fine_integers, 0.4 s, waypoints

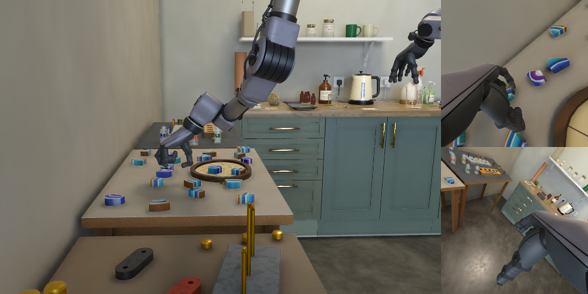R 344 -358 303, 0 0 -100, 100 0 0, 96, tips 15 -12 123, 26 105 124, 5 106 125, -16 106 122, -40 102 103. L 330 492 44, 1 0 -100, -33 -95 0, 27, tips 15 -18 109, 23 -75 110, 5 -44 74, -11 -40 66, -27 -38 59. Base. Camera -933 742 375, 93 -30 -20, -30 -95 0
34373,-35765,30262,-22201,-22217,-9,9600,1501,-1204,12307,2592,10542,12444,500,10633,12532,-1610,10618,12174,-3972,10202,10318,32956,49161,4409,30975,-5187,113,2654,1545,-1786,10857,2346,-7506,11000,500,-4373,7424,-1132,-4019,6580,-2708,-3776,5913,0,0,0

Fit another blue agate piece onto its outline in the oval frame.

34381,-35751,30269,-22205,-22225,1,9600,1499,-1201,12307,2592,10539,12445,500,10631,12533,-1610,10615,12175,-3972,10200,10320,31165,55031,3713,31378,-1155,-41,2730,1544,-1796,10856,2317,-7498,10993,500,-4381,7363,-1157,-4082,6525,-2738,-3791,5894,7,-3,0
